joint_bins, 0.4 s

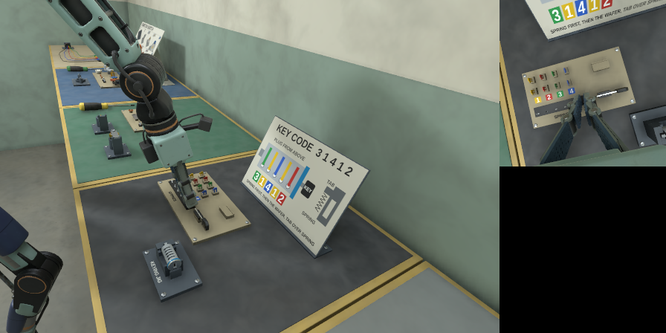R joints 13 47 15 99 -7 22 -27, 610 21 35, 24 13 -96, 49 -87 1, 8. Torso joints 388. Camera 698 -536 437, 7 87 -49, 100 -3 9

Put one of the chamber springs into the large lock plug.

128 129 128 128 128 128 128 0 128
